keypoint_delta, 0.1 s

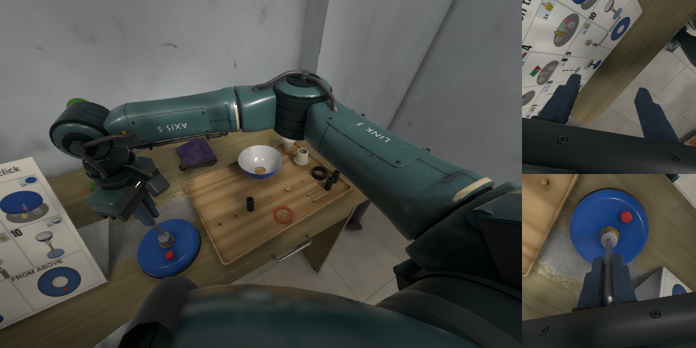R -232 358 232, 0 100 0, -16 0 -99, 9. L -465 202 111, -1 100 1, 80 1 -60, 64. Base. Head -22 45. Camera 502, 0 71 71, 100 0 0

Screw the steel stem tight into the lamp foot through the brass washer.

R500500499506500490490500515 L500500500
